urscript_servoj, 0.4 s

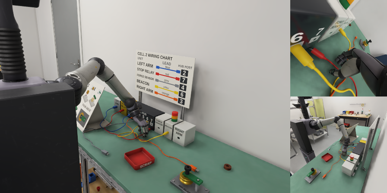R joints 112 42 -49 87 -4 -36 117, 131 -587 12, 1 -4 -100, -99 -15 0, 26, tips 13 20 105, 18 59 106, 3 59 105, -11 59 102. Torso joints 822. Base. Camera -658 47 585, 74 -60 -32, -62 -79 4
servoj([1.9556, 0.7291, -0.8481, 1.5251, -0.0755, -0.6318, 2.0487])
rq_move(172)
set_thumb([0.013, 0.020, 0.105])
set_index([0.018, 0.059, 0.106])
set_middle([0.003, 0.059, 0.105])
set_ring([-0.011, 0.059, 0.102])
set_torso([0.822])
set_base([0.000, 0.000, 0.0000])

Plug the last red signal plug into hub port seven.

rq_move(225)
set_thumb([0.013, 0.028, 0.105])
set_index([0.018, 0.048, 0.106])
set_middle([0.003, 0.050, 0.105])
set_ring([-0.011, 0.050, 0.102])
